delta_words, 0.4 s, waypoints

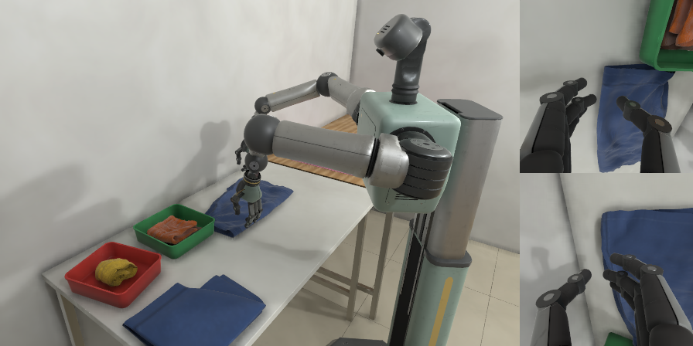R -73 654 1541, -28 94 20, 77 35 -53, 17, tips 0 -32 145, 23 15 148, 0 2 143, -23 12 148. L -62 674 1127, -21 97 14, -79 -25 56, 29, tips 0 24 145, 23 -38 153, 0 -22 146, -23 -38 153. Base. Camera 764, 0 41 91, 100 0 0

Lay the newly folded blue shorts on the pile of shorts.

R left 14 down 1 near 30 tipnear 3 tipright 2 open 20t500503500i500581487m500525504r500589483 L left 1 down 4 tipleft 1 close 1t500500500i500506498m500499500r500508497 B500500500
